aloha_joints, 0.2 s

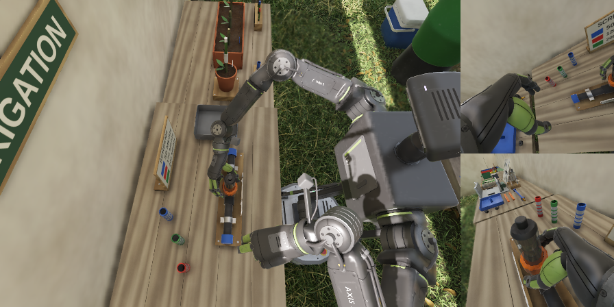R joints 109 19 -146 80 -152 -38 -55, 499 -5 110, -49 51 -71, 72 69 -1, 69, tips 15 5 124, 24 88 125, 6 90 126, -10 42 58, -22 41 52. L joints 116 54 -74 119 85 -105 71, 418 218 363, 0 0 -100, -99 -17 0, 68, tips 15 -6 125, 24 -88 126, 7 -88 125, -10 -40 66, -22 -39 59. Torso joints 403. Base. Camera 504 276 983, -1 -44 -90, -100 1 1
[2.024, 0.942, -1.292, 2.071, 1.484, -1.826, 1.236, 0.71, 0.015, -0.006, 0.125, 0.024, -0.088, 0.126, 0.007, -0.088, 0.125, -0.010, -0.040, 0.066, -0.022, -0.039, 0.059, 1.903, 0.333, -2.546, 1.392, -2.655, -0.671, -0.965, 0.72, 0.015, 0.005, 0.124, 0.024, 0.088, 0.125, 0.006, 0.090, 0.126, -0.010, 0.042, 0.058, -0.022, 0.041, 0.052, 0.403, 0.000, 0.000, 0.000]

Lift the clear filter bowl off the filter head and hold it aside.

[2.025, 0.941, -1.292, 2.073, 1.485, -1.827, 1.237, 0.71, 0.015, -0.005, 0.125, 0.024, -0.089, 0.126, 0.007, -0.088, 0.125, -0.010, -0.040, 0.067, -0.021, -0.040, 0.059, 1.936, 0.453, -2.476, 1.626, -2.549, -0.327, -1.001, 0.74, 0.015, 0.003, 0.124, 0.024, 0.090, 0.125, 0.006, 0.090, 0.126, -0.010, 0.041, 0.064, -0.021, 0.040, 0.057, 0.403, 0.000, 0.000, 0.000]
